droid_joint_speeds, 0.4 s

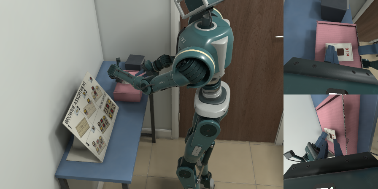R joints -11 25 -25 122 -10 -51 -56, 434 -172 104, 82 10 -56, -56 -8 -83, 19. L joints 46 -18 -29 37 49 -67 107, 521 -166 81, -3 -67 -74, -100 7 -2, 0. Torso joints 494. Base. Camera -104 1393 1273, 25 -74 -62, -96 -27 -6

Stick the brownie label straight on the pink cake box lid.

[-0.02, 0.01, 0.00, 0.03, -0.01, -0.01, 0.00, 0.83, 0.00, 0.00, 0.00, 0.00, 0.00, 0.00, 0.00, 1.00, 0.000, 0.000, 0.000, 0.000]
